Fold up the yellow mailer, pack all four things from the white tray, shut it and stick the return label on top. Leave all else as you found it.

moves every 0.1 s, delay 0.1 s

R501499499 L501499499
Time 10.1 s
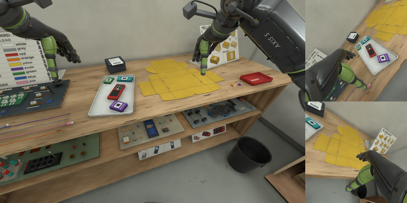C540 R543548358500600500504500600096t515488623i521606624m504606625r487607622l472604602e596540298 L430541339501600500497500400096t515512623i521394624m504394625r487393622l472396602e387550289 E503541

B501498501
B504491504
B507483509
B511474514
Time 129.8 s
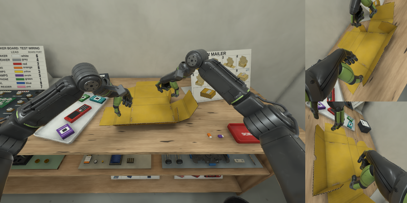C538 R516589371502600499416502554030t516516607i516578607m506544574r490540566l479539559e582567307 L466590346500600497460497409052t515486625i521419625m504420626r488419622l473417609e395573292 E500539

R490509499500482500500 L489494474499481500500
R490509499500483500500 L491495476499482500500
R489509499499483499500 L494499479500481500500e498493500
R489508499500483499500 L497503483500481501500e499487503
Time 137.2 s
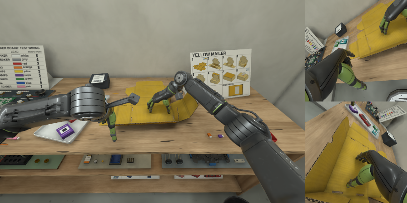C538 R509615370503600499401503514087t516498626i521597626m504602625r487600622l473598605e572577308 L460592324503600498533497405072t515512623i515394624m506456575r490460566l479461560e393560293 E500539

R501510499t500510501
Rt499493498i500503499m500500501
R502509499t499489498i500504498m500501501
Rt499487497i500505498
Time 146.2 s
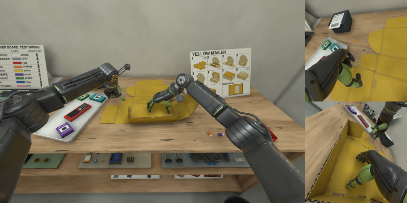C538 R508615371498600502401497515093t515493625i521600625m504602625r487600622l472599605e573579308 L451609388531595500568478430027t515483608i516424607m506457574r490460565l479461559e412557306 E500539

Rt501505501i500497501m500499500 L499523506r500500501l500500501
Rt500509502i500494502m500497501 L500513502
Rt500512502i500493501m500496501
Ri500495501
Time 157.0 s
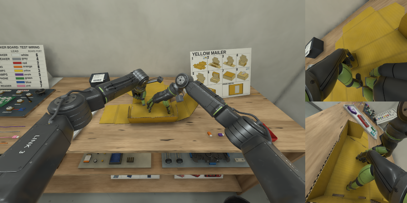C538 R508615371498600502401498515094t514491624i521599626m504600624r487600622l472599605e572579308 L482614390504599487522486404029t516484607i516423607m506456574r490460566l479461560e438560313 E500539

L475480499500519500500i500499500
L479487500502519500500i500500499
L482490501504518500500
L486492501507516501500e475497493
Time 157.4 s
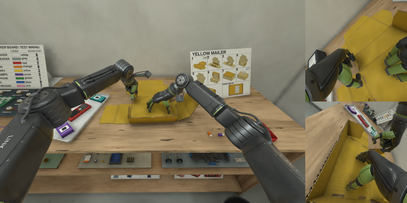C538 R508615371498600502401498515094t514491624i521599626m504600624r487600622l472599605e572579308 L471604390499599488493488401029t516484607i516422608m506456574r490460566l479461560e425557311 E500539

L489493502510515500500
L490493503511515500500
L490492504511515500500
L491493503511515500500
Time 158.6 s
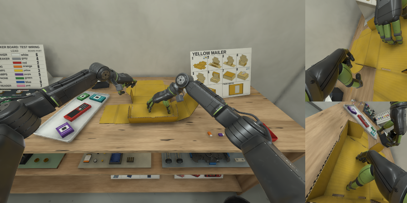C538 R508615371498600502401498515094t514491624i521599626m504600624r487600622l472599605e573579308 L462597395494595531427517434029t516484607i516422607m506456574r490460566l479461560e406561303 E500539

L503500504506517508500
L502500505506516508500
L503499505506516508500
L503499505506517507500
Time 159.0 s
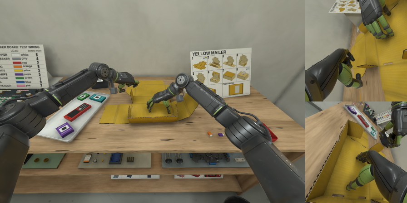C538 R508615371498600502401498515094t514491624i521599626m504600624r487600622l472599605e573579308 L464596398493590542411513456029t516484607i516422607m506456574r490460566l479461560e409562304 E500539

L502499505507517507500e507499504
L502500505507516508500
L502502506506515507500
L502509507504511505500
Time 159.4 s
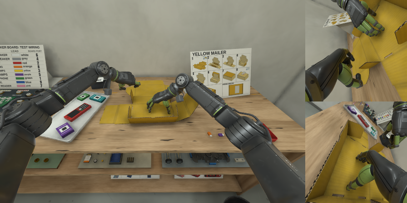C538 R508616371498600502401498515094t514491624i521599626m504600624r487600622l472599605e573579308 L465595400495585553402505481029t516484607i516422607m506456574r490460566l479461560e412563306 E500539

L502516507503507504500
L501522508
L501524508500501500500
L500516506
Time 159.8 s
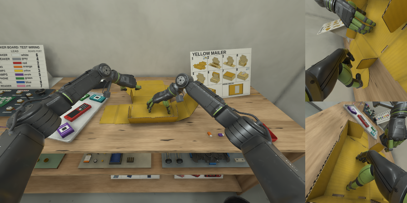C538 R508616371498600502401498515094t514491624i521599626m504600624r487600622l472599605e573579308 L465603404496582557400500493029t516484607i516422607m506456574r490460566l479461560e418567308 E500539

hold
hold
hold
Lt500494499i500505500
hold
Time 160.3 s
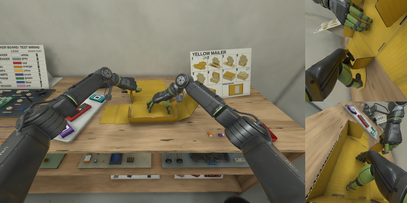C538 R508616371498600502401498515094t514491624i521599626m504600624r487600622l472599605e573579308 L466606404497582557400501493029t516484607i516422607m506456574r490460566l479461560e419568308 E500539

hold
Li501505500
hold
Lt500501500i500505500
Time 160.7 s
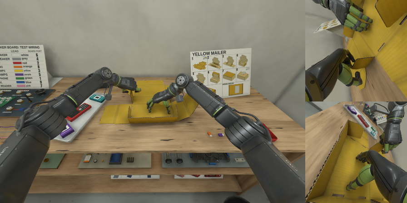C538 R508616371498600502401498515094t514491624i521599626m504600624r487600622l472599605e573579308 L465606404497582557400501493020t516478606i517429607m506456574r490460566l479461560e419568308 E500539

Lt500504500i500505500
hold
Li501505500
Li501505500
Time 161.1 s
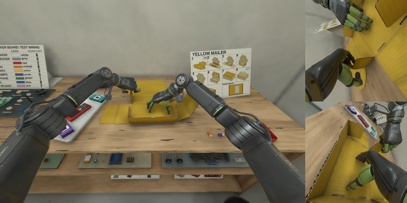C538 R508616371498600502401498515094t514491624i521599626m504600624r487600622l472599605e573579308 L465605404497582557400501493020t516480606i517434607m506457574r490460566l479461560e419568308 E500539

hold
Lt500501500i500505500
Li500505500
hold
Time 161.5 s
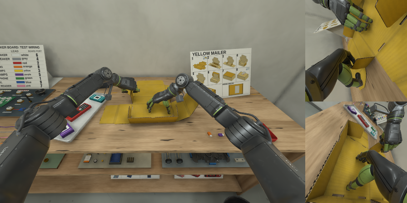C538 R508616371498600502401498515094t514491624i521599626m504600624r487600622l472599605e573579308 L465605404497582557400501493019t516481606i518439608m506457574r490460566l479461560e419568308 E500539

Li501505500
Li501505500
Li501505500
Li500502500
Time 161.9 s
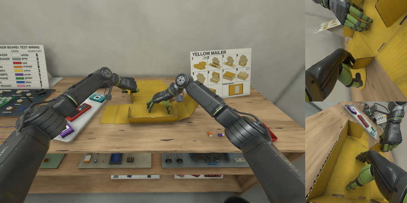C538 R508616371498600502401498515094t514491624i521599626m504600624r487600622l472599605e573579308 L465605404497582557400501493016t517482606i519446608m506457574r490460566l479461560e419568308 E500539

Lt500494499i500504497m500500499r500500499l500500499
Lt500496500i500502500m500500501
Lt500496500m500500501
Lt501496500
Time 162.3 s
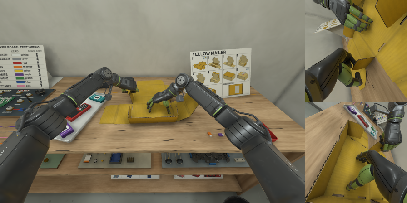C538 R508616371498600502401498515094t514491624i521599626m504600624r487600622l472599605e573579308 L465606404497582557400501493010t516478606i519449606m506457573r490460566l479461559e419568308 E500539

Lt501495500l500500501
Lt501495500
Lt500495500
Lt500495500
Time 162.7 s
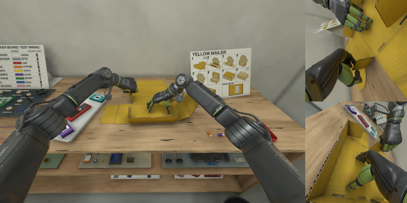C538 R508616371498600502401498515094t514491624i521599626m504600624r487600622l472599605e573579308 L465605404497582557400501493005t517473606i519449608m506457574r490460566l478461560e419568308 E500539

Lt500495500
Lt500495500
Lt500495500
Lt500495500
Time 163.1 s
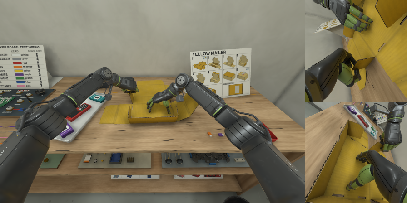C538 R508616371498600502401498515094t514491624i521599626m504600624r487600622l472599605e573579308 L465605404497582557400501493000t517467606i519449608m506457574r490460566l478461560e419568308 E500539

Lt500498500
Lt501492496i502508495m500500498r500500499l501500498
Lt502485491i503515489m500500497r500500497l501500497
Lt503480486i505520484m500500497
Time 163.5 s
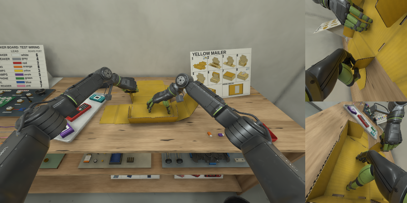C538 R508616371498600502401498515094t514491624i521599626m504600624r487600622l472599605e573579308 L466605404497582557400501493000t517464606i519449608m506457574r490460565l479461560e419568308 E500539

Lm500500497r500500497l501500497
Lt503479486m500500497r500500497
L501498497i505520483m500500497l501500498
L502493490500499501500m500500497r500500497l500500498
L502490484500498502500m500500497l500500498
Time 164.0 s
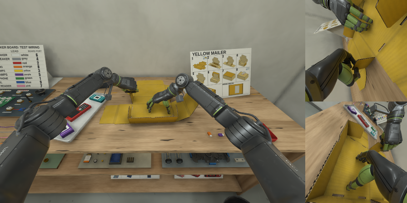C538 R508616371498600502401498515094t514491624i521599626m504600624r487600622l472599605e572579308 L466605404497582557400501494000t518463606i519449608m507456569r490460561l479461555e419568308 E500539

L502491479501497501500
L502494476502497500500m500500497r500499498l500499498e472495488
L503497472502497500500
R505520499 L504502471502498501500
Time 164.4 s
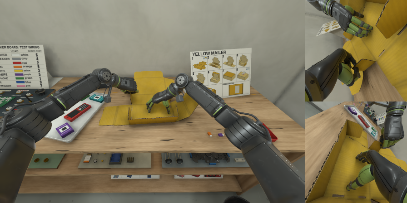C538 R508615370498600502401498514094t513490624i522599625m506600624r487600622l472599605e572579308 L467601396494581559401500490000t518463607i519449608m507456566r490460559l479461553e408566303 E500539

L504508471502498501500m500499498r499499499l500499499
L503514472503497501500
L503519475504497501500
R504521500 L502522480503498501500r500499499l500499499
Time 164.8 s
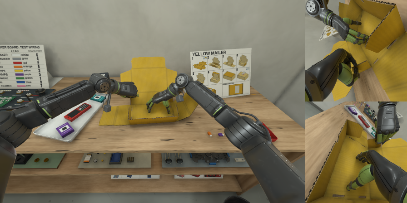C538 R508615371498600502401498514094t513491624i521600625m505601624r487600622l472599605e572579309 L468601385491577564401500486000t516463606i519449608m507456563r490459557l478459552e399566298 E500539

L501525485503498501500
L500523491502498501500
R504522500 L498517498500499501500
hold
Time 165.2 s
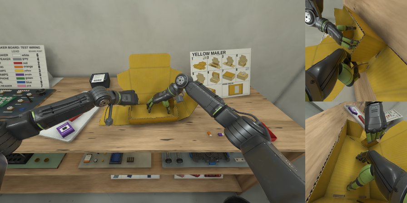C538 R508615371498600502401498514094t512491624i521600625m505601624r487600622l472599605e572579309 L469606378489572569401501483000t517463606i519449608m507455563r490458556l478458551e394570294 E500539

hold
hold
L498511504
L498512504
hold
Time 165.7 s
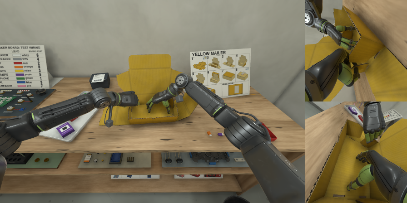C538 R508615371498600502401498514094t512491624i521600625m505601624r487600622l472599605e572580309 L469607377489572569401501483000t517463606i519449607m507455563r490458556l478458551e394570294 E500539

L498512505
hold
hold
R502497501498500498500t503507502i500495501m499497502r500492500l500495502
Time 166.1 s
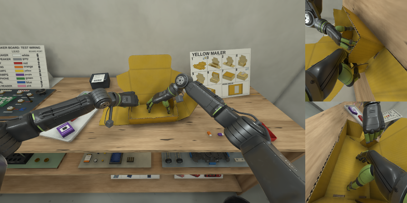C538 R508615372498600502401498514094t512491624i521600625m505601624r487600622l472599605e572580310 L469607377489571569401501483000t517463605i519449607m507455563r490458556l478458551e394570294 E500539

R504489497t503520503i500488501m499493502 L497512505
R502472493t502534502i500480501m500489501 L498511504
R503456487499501500500t502542497i500478500m500488500
R500501499500500500500t500490498i500503499m500497500r500496500l499496501 L498509499
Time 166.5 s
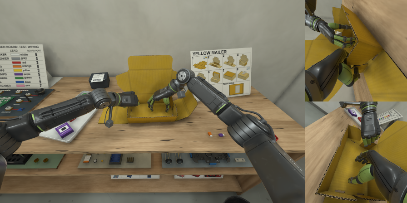C538 R509604367500600500401500514047t516524627i521580627m504591625r487593622l473590609e575575308 L469608377489572569401501483000t517463606i519450607m507455563r490458556l478458551e394570292 E500539

R499524505t499487498i500500499m500489500r500489500l499490501
Rt499496498i500495499m500498500r500487500
Rt501527493i500481497m500494499l500495499
Rt503541487i500477495m500494498
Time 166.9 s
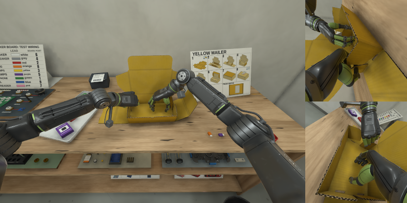C538 R509610368500600501401500514041t515523624i521574625m504584625r487580622l472580610e574578308 L469608377489572569401501483000t517463606i519449607m507455563r490458556l478458551e394570292 E500539

Rt500493501i500504500m500497500
R501489494500501500500m500496501 L499510499
R501474486501502501500m500498501
R501465482501503501500 L499511499
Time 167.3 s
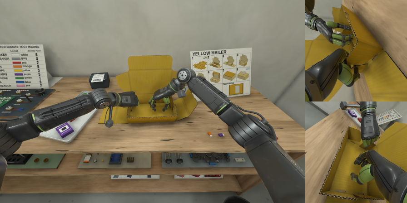C538 R509605365499600501401499515044t515519624i521576625m504579625r487579622l473580609e577577307 L469608377489572569401501483000t517463606i519450607m507455563r490458556l478458551e394570292 E500539

R502464481501504501500
R506470473500507501500e524492493
R514479461499510500500
R518485453498512500500
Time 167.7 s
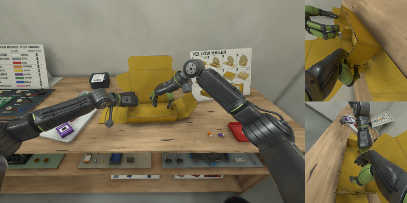C538 R512592353499600502403498526047t515516625i521577625m504578625r487579622l473580609e588574304 L469608377489572569401501483000t517463606i519450607m507455563r490458556l478458551e394571293 E500539

R519488451498514500500 Li505519485r500499500
R516494452498512499500
R512502455498509500500
R509514462499506500500
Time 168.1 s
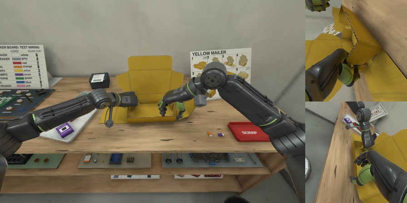C538 R519589335500600501409499541047t515516625i521577625m504578625r487579622l473580609e599575297 L469608377489571569401501483000t517463606i519449607m507455563r490457556l478458551e394571293 E500539

R507527470
R505535483
R503537495 L499512499
R502531506499500500500
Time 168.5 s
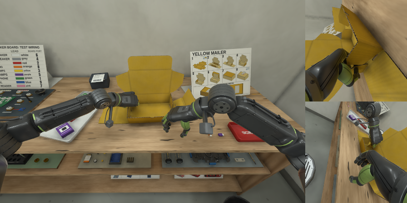C538 R522601324499600501411499545047t515516625i521577625m504578625r487579622l473580609e608580288 L469608378489571569401501483000t517463606i519450607m507455563r490457556l478458551e394571293 E500539

R501519516
R500508521
R499499523
R498495523
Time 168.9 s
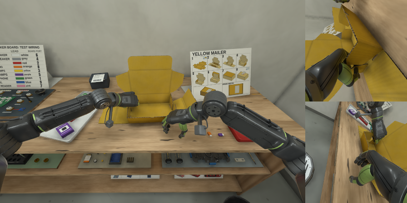C538 R522608332499600500411499545047t515516625i521577625m504578625r487579622l473580609e606584288 L469608378489571569401501483000t517463606i519449607m507455563r490457556l478458551e394571293 E500539

R498494521
R498496514
hold
R500499501
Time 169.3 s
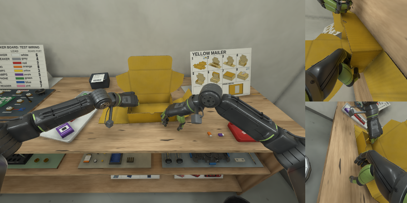C538 R521607338499600500411499545047t515516625i521577625m504578625r487579622l473580609e603583291 L469608377489571569401501483000t517463606i519449607m507455563r490457556l478458551e394571293 E500539

Rl499501499
hold
hold
R499500501l499502500
R499500502l499501500
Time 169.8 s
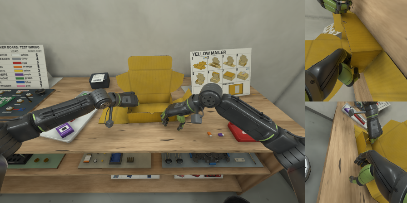C538 R521606338499600500411499545047t515516625i521577625m504578625r487579622l473580609e603583291 L469608378489571569401501483000t517463606i519449607m507455563r490457556l478458551e394571293 E500539

hold
hold
Rl499501501
L499511499503499502500
L499510499509499503500
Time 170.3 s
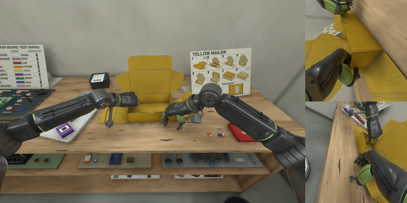C538 R521606338499600500411499545047t515516625i521577625m504578625r487579622l472580609e603583291 L469608378489571569401501483000t517463606i519449607m507455563r490457556l478458551e394571293 E500539

L498509499512499503500
L498509499513499503500
L499508499513499503500
L499507499513499503500
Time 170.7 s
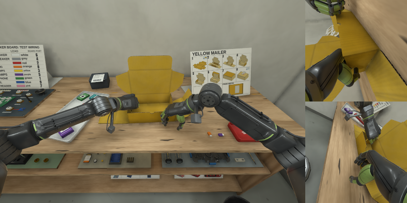C538 R521606338499600500411499545047t515516625i521577625m504578625r487579622l472581610e603583291 L469608377485555582402500482000t516463606i519450607m507455563r490457556l478458551e393579289 E500539

Rl499500499 L498506499510499502500
hold
Rl499500499
hold
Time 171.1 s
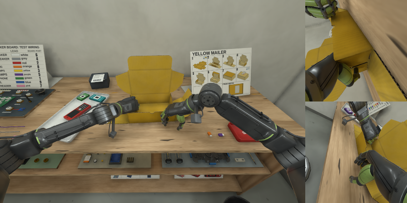C538 R521606338499600500411499545047t515516625i521577625m504578625r487579622l472580609e603583291 L469608377484546587402501482000t516463606i519450607m507455563r490457556l478458551e392583287 E500539

hold
R515496498501499500500l500500501
R532493496503498501500 L499506499
R545494497506499503500
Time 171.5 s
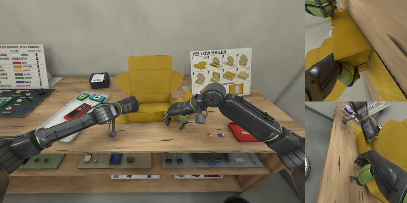C538 R526605337499600502410499544047t515516625i521577625m504578625r487579622l472581609e605583289 L469608377484546587402501482000t516463606i519450607m507455563r490457556l478458551e393582287 E500539

R552496501508500504500e538490459
R553497504509500504500
R552497507510500504500
R546496517511501505500
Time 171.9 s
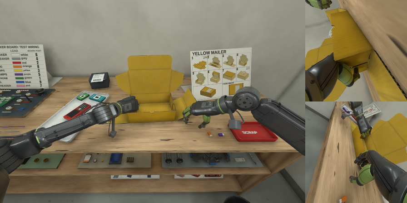C538 R548603339493599514410488542047t515516625i521577625m504578625r487579622l472580610e620579273 L469607377484546587402500481000t516463606i519450607m507455563r490457556l478458551e392582287 E500539

R537496527511501505500
R526497537510501505500 L498507499
R516498544509501505500
R504499545508501505500
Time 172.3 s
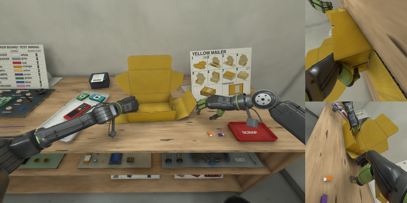C538 R562602353485594530413473541047t515516625i521577625m504578625r487579622l472580610e624578265 L468607377484546587402500481000t516463606i519450608m507455563r490457556l478458551e392582287 E500539

R495499544508501504500
R487500538506500503500
R480500530505499503500
R473498518504496504500
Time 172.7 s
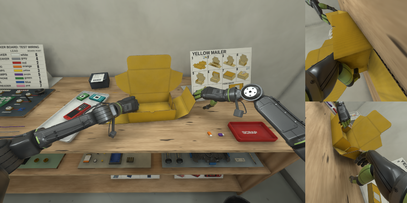C538 R560602372479590539415464538047t515516625i521577625m504578625r487579622l472580610e615584276 L468607377483546587402500481000t516463606i519450608m507455563r490457556l478458551e392582287 E500539

R468495507503493506500
R467488502503490507500e486503514
R467485502504488506500
R466488502505487506500
